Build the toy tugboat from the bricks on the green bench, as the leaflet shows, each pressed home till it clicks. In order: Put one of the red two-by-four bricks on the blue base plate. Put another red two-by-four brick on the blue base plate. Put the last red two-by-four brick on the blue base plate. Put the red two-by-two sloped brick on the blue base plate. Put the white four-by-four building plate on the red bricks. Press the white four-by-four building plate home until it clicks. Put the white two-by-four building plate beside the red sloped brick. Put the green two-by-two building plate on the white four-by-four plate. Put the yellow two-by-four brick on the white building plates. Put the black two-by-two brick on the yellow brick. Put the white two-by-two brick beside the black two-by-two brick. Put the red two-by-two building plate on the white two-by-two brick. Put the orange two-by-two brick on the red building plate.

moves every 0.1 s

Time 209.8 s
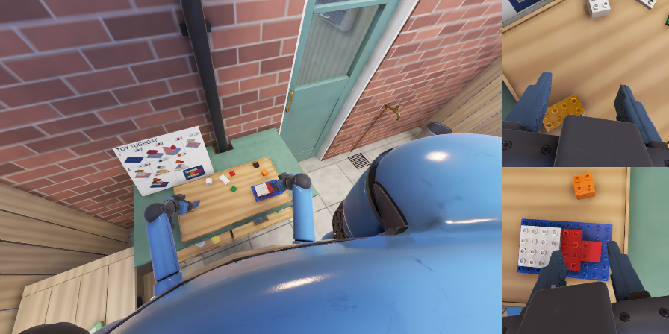C557 R531696356472585544585500553050e541649250 L422697333521581554593500464076e442651228

R542495509505482503500 L534507538501512499500
R539495508505483503500 L534506537501512499500
R535495507501486501500 L535506537501512499500
R528497505499489499500 L535507537501512500500
R520498504500492499500 L534507536501512500500
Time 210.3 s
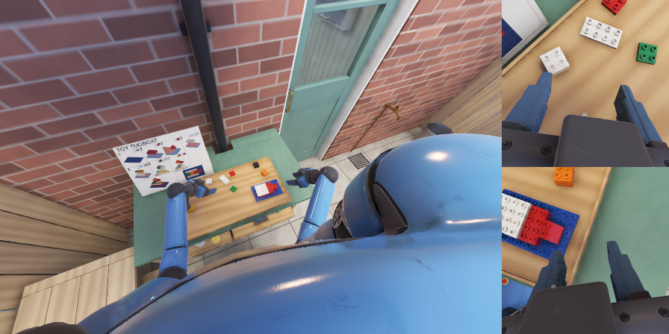C557 R552694360456582537565500576050e542651265 L443701355534580549582500442076e438649246

R511499502500495499500 L532506535501511499500
L528505531500510499500
L521504523500508500500
L515502516501505500500
L508501508501503500500
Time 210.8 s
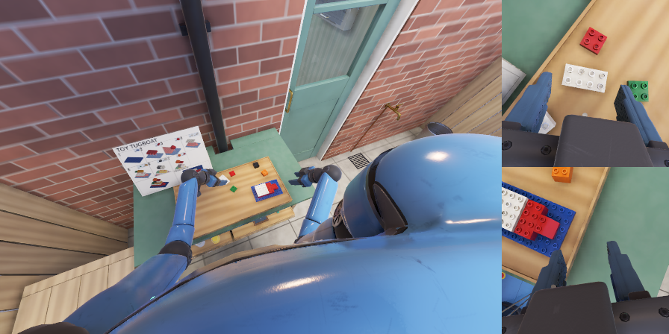C557 R554693360456582536563500578050e543651268 L456704368541580544572500431076e438643264

L503500503
hold
hold
L500500500
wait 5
R500499499
hold
hold
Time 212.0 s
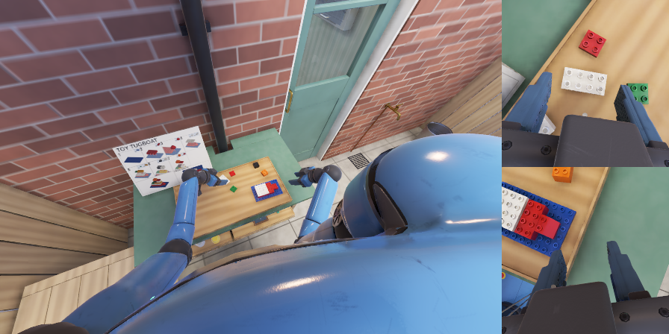C557 R554693360456582536563500578050e543651268 L456704369542580544572500430076e438642265

hold
L505507504
L509515508500501500500
L510519509
L508519508
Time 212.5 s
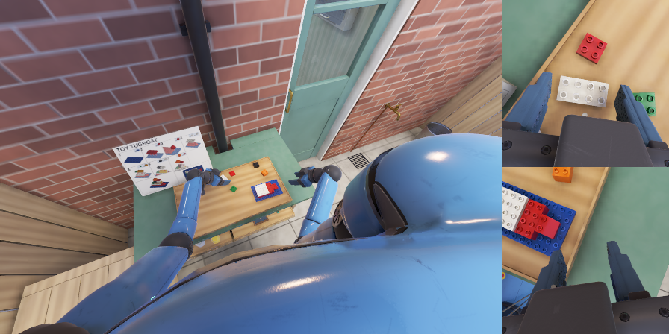C557 R554693360456582536563500578050e543651268 L460711372542580543571500430076e439640270

L505513505
L502505502
L500502499
hold
hold
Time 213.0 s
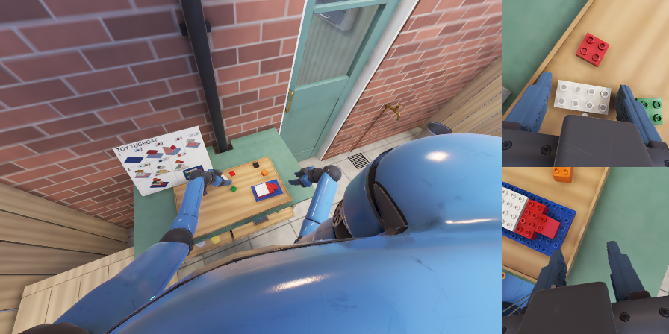C557 R554693360456582536563500578050e543651268 L461713373542580543571500430076e439638273

L500499500499500500460
L500500500499500500460
L500500500500500500460
hold
L500499500500500500460
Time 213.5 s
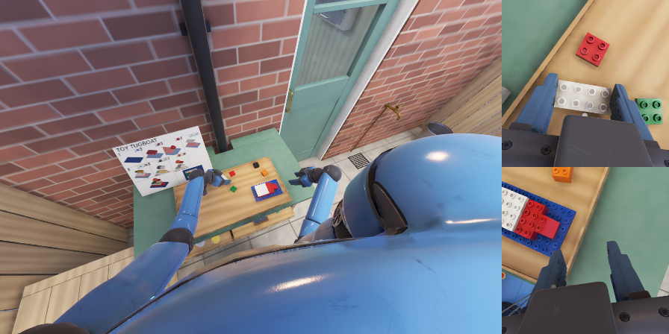C557 R554693360456582536563500578050e543651267 L461713373542580543571500430063e439638273

L500499500500500500490
L500498500500500500490
L501488500500500500490
L505477499500501500500
L521475495500505500500
